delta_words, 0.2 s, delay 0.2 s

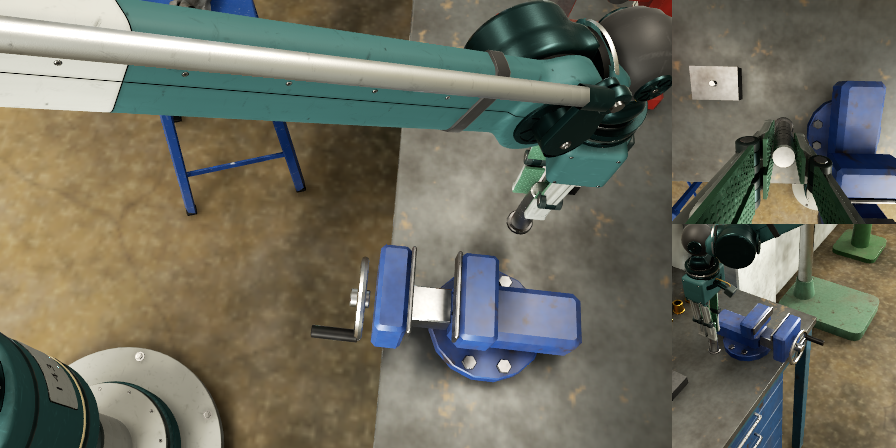R 271 781 371, 0 100 0, -12 0 -99, 26. Camera 957, 0 92 39, 100 1 0

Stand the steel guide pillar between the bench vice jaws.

R left 36 up 76 near 32 tipaway 0 close 26
